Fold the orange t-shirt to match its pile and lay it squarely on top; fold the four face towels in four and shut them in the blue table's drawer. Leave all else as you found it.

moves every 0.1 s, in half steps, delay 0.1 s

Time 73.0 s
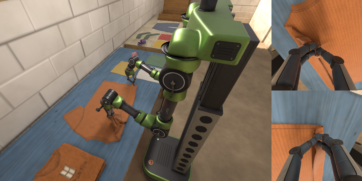C542 R491711524523597496596476486000t500493647i512505648m488504648e566668477 L448699413500600500431500572000t500506647i512492647m488490648e535671367

R481518505499500492500 L455546515
R481518505499500492500 L455546517500496502500
R483518505499500492500 L455548517500496502500
R483520505499500492500 L455546517500496502500
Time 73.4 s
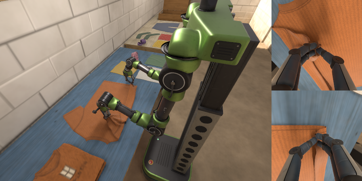C542 R488714525528596495595471486000t500493647i512505648m488504648e561667480 L440707416500600500429500570000t500506647i512492647m488490648e529670369

R481520505499500492500 L455546515500496502500
R481520505499500494500 L455546517500496502500
R481520507497500493500 L455546517502496500500
R483520507499500494500 L459542518502496500500
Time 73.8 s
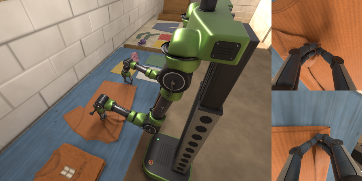C542 R485717526533594494593467486000t500493647i512505648m488504648e557665482 L432715419500600500427501568000t500506647i512492647m488490648e523669372

R483522507499500494500 L461538516
R483522507499500494500 L463536514
R485522506 L466532513500500502500
R489516504 L476522508
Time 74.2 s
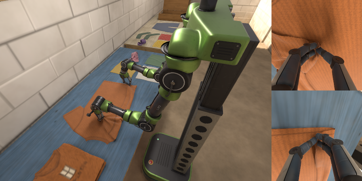C542 R481721527537593493592463487000t500493647i512505648m488504648e552663485 L425721422501600500426500567000t500506647i512492647m488490648e517667375

hold
hold
R502500498500500500500
hold
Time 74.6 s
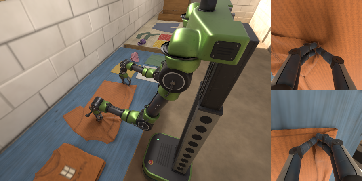C542 R481722528537593493592463487000t500493647i512505648m488504648e551663485 L423723422500600500426500567000t500506647i512492647m488490648e515666375

hold
R494500501 L496500501
R488498502 L490498502
R483498503 L486496502
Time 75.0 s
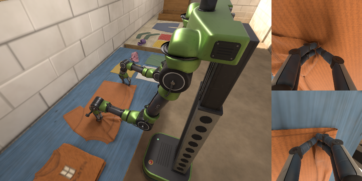C542 R480722528537593493592462487000t500493647i512505648m488504648e550662486 L423722422500600500426500567000t500506647i512492647m488490648e515666376

R483498503 L486496502
R490500502
hold
R500500500 L500500500
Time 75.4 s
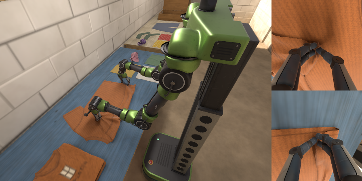C542 R477721528537593493592462487000t500493647i512505648m488504648e548661487 L421722423500600500426500567000t500506647i512492647m488490648e513665376

hold
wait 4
R498500500t500511494i500493496m500492495 L500500500t500490494i500507496m500508496
R496498501t500498497i500505498m500504498 L495498503t500503497i500496498m500498498
R491498503t500485499i500516499m500516499 L493498505t500516499i500486499m500487499
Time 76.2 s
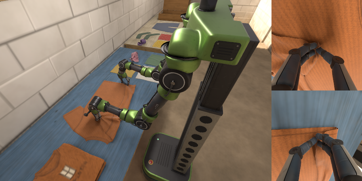C542 R477721528537593493592463487000t500493646i512506647m488505648e547661487 L420722423500600500426500567000t500506646i512492647m488490647e512665377

R491496503t500481500i500519500m500518499 L491498505t500520500i500483500m500485500
R491498503t500483501i500516501m500518500 L493498505t500518500i500485500m500486500
R493496503t500492500m500510500 L493494505t500508500i500492500m500493500
R491484505501500506500 L495482503502502502500i500497500
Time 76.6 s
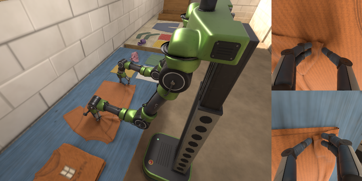C542 R475721529537593493592462487031t500475646i512524647m488523646e546660488 L419721424500600500426500567033t500526645i512476646m488476647e511665377

R491470505504500513500 L496470501503502507500
R491460505503500517500 L496460501503504509500
R493458503503500519500 L498458502503504509500
R491458503503500519500 L498456502503504509500
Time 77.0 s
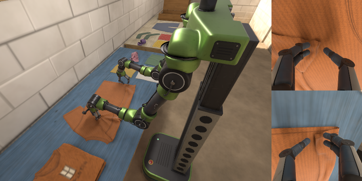C542 R473715530530595494594469486035t500474645i512525647m488525647e548661487 L418716425497600501427497569035t500527645i512474646m488475647e511665377

R491456503505498521500 L498456502504506511500
R490444498506494525500 L502444500504512515500
R489430490506488529500 L507430497503518519500
R488418486507484533500 L509418495503522523500
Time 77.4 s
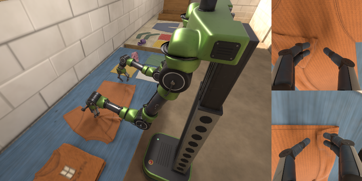C542 R471707530517598498598483487035t500474645i512526647m488525647e552663485 L417707425490599504431490572035t500527645i512474646m488475647e514666376

R488416484507482535500 L511416496503524523500
R488416486509480536500 L510416498503526523500
R486416486507480535500 L510416498503526523500
R486416484507480535500 L510416498503526523500
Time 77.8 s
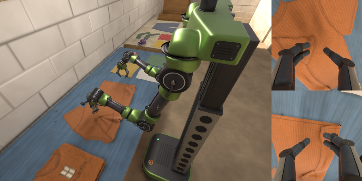C542 R468692528496600503600504498035t500474645i512526647m488525647e558665482 L418692425477597508445480581035t500527645i512474646m488475647e518667374

R486416484507482535500 L511416496503526523500
R488416484509482536500 L511416496503526523500
R490422486507482533500 L509420495503524523500
R493444491504488525500 L507446497501518516500
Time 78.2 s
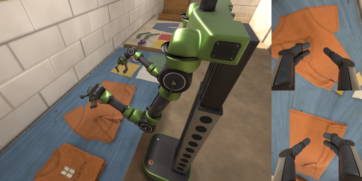C542 R465677525475597506596525510035t500474645i512526647m488525647e561667481 L420677424465593514461472588035t500527645i512474646m488475647e519668373

R497472495 L504472499
hold
hold
hold
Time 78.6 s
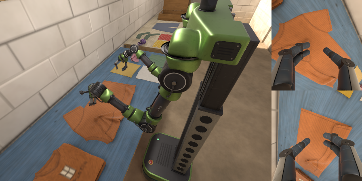C542 R464672525466594506594532514035t500474645i512526647m488525647e562667481 L420672424461591516468470590035t500527645i512474646m488475647e519668372

hold
B506502500
B518504500
B531507500
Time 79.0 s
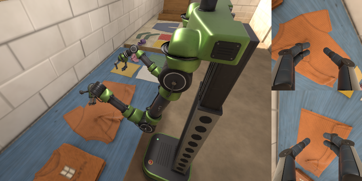C542 R462671525466594506593533514035t500474645i512526647m488525647e559667481 L418671424460590516468470590035t500527645i512474646m488475647e516668373

L492508501 B541510500
B547512500
B550512500
B550512500
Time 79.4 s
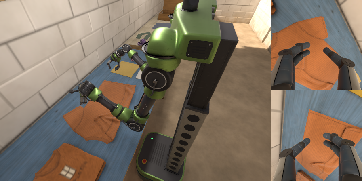C542 R442672528467594506594532514035t500474645i512526647m488525647e540667485 L398672428461591516468470590035t500527645i512474646m488475647e497668376

B546511500
B538509500
B528506501
B516504501
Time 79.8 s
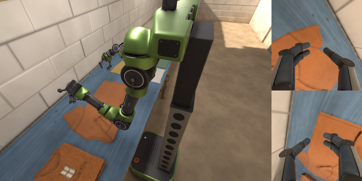C542 R425672531467594506594532514035t500474645i512526647m488525647e523667487 L381672430461591516468470590035t500527645i512474646m488475647e480668379

hold
hold
hold
hold
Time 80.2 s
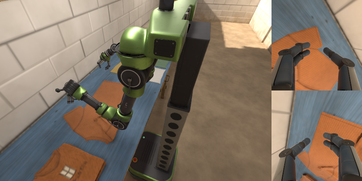C542 R425671531466594506594533514035t500474645i512526647m488525647e522667487 L381672430461591516468470590035t500527645i512474646m488475647e479668379

hold
hold
hold
hold
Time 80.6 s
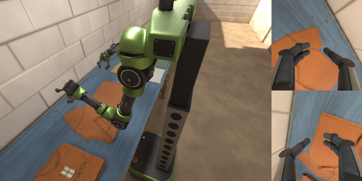C542 R424672531467594506594532514035t500474645i512526647m488525647e522667487 L380672430461591516468470590035t500527645i512474646m488475647e479668379

hold
hold
R494528509499506494500 L485528504499494492500
R489552520496512487500 L470552509496488485500
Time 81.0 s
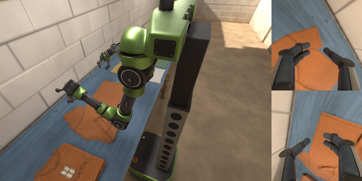C542 R424673531467594506594532513035t500474645i512526647m488525647e521667488 L380673430462591516467470590035t500527645i512474646m488475647e478667379

R483574528495518483500 L457574514495482479500
R481578531493520483500 L453578515494480477500
R483580530495520483500 L451578513496480477500
R483578530495518483500 L454578511496482477500
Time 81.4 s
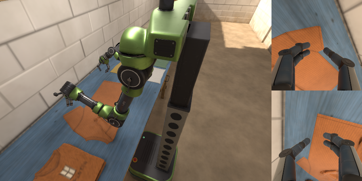C542 R421686537478597505598522502035t500474645i512526647m488525647e518665489 L372686433473596509454479586035t500527645i512474646m488475647e471665382

R483578530495518483500 L455576513496482477500
R483578530495518483500 L455578513494482477500
R483578530495520483500 L453578515496480477500
R483578530495520483500 L453578513495480479500
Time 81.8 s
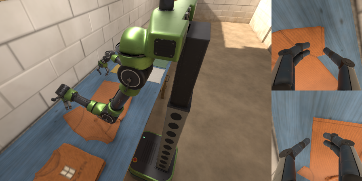C542 R418700542489599503599511490035t500474645i512526647m488525647e512663492 L364700435487599504442489581035t500527645i512474646m488475647e460660387

R483578530495520483500 L453578513495480479500
R483574528495518483500 L456572511495482479500
R491552519 L470550508496488485500
R496526510 L487526504
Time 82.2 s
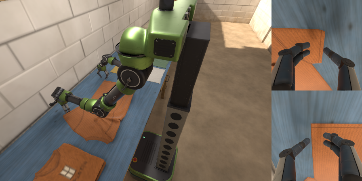C542 R415712547500600500598500480035t500474645i512526647m488525647e505659497 L356712437500600500433500574035t500527645i512474646m488475647e448651392

R502506502500502500500
L504500499
hold
hold
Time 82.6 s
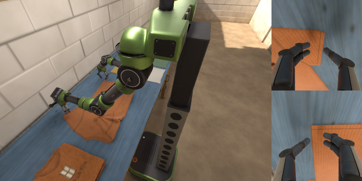C542 R415713547500600500598500479035t500474645i512526647m488525647e505659497 L356713437500600500432500574035t500527645i512474646m488475647e448651392

hold
R504520499 L502520498
R509538497500502500500 L503538496
R511554496 L505554497
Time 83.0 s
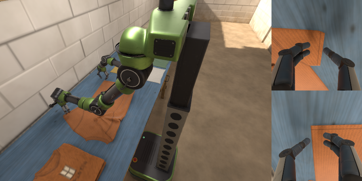C542 R415715547500600500598500478035t500474645i512526647m488525647e505659497 L356716437500600500432500574035t500527645i512474646m488475647e447650392

R511554496500504500500 L503554496
R507544495 L502542498
R505530497 L502530498
R502520498 L502520498
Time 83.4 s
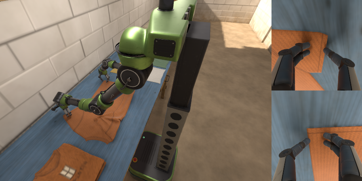C542 R416723546500600500597500477035t500474645i512526647m488525647e506659496 L356723437500600500432500574035t500527645i512474646m488475647e446650392

R502516500 L502516498
R502512500
hold
hold
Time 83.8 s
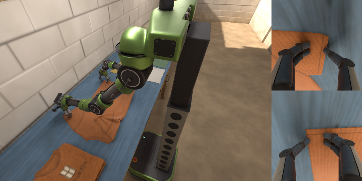C542 R417725546500600500597500477035t500474645i512525647m488525646e506659496 L356725437500600500432500574035t500527645i512474646m488474647e446649393

Rt500504500i500495500m500496500 Lt500496500i500503500m500504500
Rt500505500m500495500 L502504500i500504500m500505500
Rt500505500i500495500 Lt500496500
Rt500505500i500495500m500495500 Lt500496500i500504500m500505500
Rt500505500i500495500m500495500 Lt500496500i500504500m500505500
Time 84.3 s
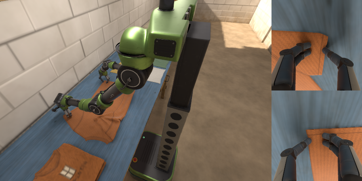C542 R417725546500600500597500477026t500478645i512521647m488521646e506659496 L356725437500600500432500574028t500523645i512478646m488478647e446649393

Rt500505500i500495500 Lt500496500i500504500m500505500
Rt500505500i500495500m500495500 Lt500496500i500504500m500505500
Rt500505500i500495500m500495500 Lt500496500i500504500m500505500
Rt500505500i500495500m500495500 Lt500496501i500504501m500505500
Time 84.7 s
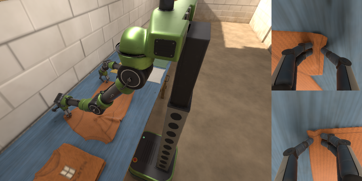C542 R417725546500600500597500477016t500484646i512517647m488517646e506659496 L356725437500600500432500574018t500518645i512482646m488483647e446649393

Rt500505500i500495500m500495500 Lt500496501i500504501m500506500
Rt500506500i500495500m500495500 Lt500495500i500505500m500506500
Rt500505500i500495500m500495500 Lt500494500i500506500m500506500
Rt500506500i500495500m500495500 Lt500494500i500506500m500506500
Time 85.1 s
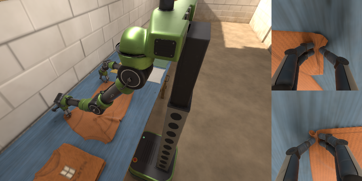C542 R417725546500600500597500477005t500490646i512512647m488512647e506659496 L356725437500600500432500574008t500513646i512487647m488489647e446649393

Rt500506500i500494500m500495500 Lt500495500i500506500m500507500
Rt500506500i500494500m500494500 Lt500494499i500506499m500507499
Rt500502499i500493499m500494499 Lt500494499i500507499m500508498
Ri500492499m500495499 Lt500494500m500508499
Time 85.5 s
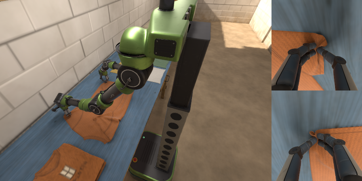C542 R416725546500600500597500477000t500492647i512508648m488509648e506659496 L356725437500600500432500574000t500508646i512492647m488493648e446649393

Rt500506497i500496498m500495498 Lt500499500i500507500m500503499
Rt500511496i500494497m500493497 Lt500497499i500505499m500504498
Rt500515494i500492496m500490496 Lt500492496i500507497m500508496
Rt500516493i500490495m500489495 L502508498t500488494i500509495m500511495
Lt500486493i500511494m500513494
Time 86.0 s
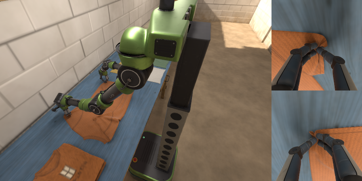C542 R416725547500600500597500477000t500493647i512507647m488508648e506659496 L356725437500600500432500574000t500507646i512494647m488494648e446649393

Lt500486494i500511495
Lm500513495
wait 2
R507498497 L515492496
R513488496 L525478494
R517480497 L534464491
R519476497 L536456489
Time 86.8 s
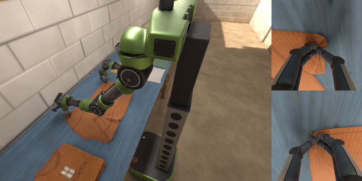C542 R417724546500600500597500477000t500494647i512507647m488506647e508660496 L358723436500600500432500574000t500506646i512494647m488494648e450653391

R517480497502498502500 L538456488502500502500
R515484494501498506500 L540458488
R515488496503498509500 L542460488501500504500
R515490494503498509500 L544460489501500504500
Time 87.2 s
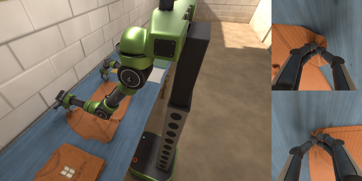C542 R420720546498600500597502478000t500494646i512507647m488506647e511662494 L364715435499600501432498574000t500506646i512494647m488495648e458658388

R515490494503498509500 L545460487501500504500
R515490494503498509500 L545460487503500505500
R515490496503498509500 L543460486503500505500
R515490496503498509500 L544460489501500504500
